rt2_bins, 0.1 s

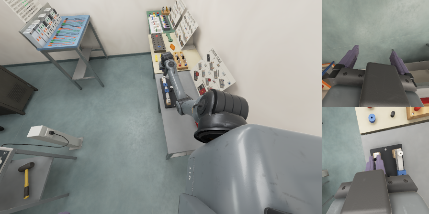R 313 -809 1014, 16 -43 -89, -93 -36 1, 9. L 579 275 968, 0 0 -100, 0 -100 0, 94. Base. Head -77 60. Camera 175 -65 1673, 11 -49 -87, -98 -22 0

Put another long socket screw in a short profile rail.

0 128 128 126 128 128 128 255 128 128 128 128 128 128 0 128 128 128 128 128
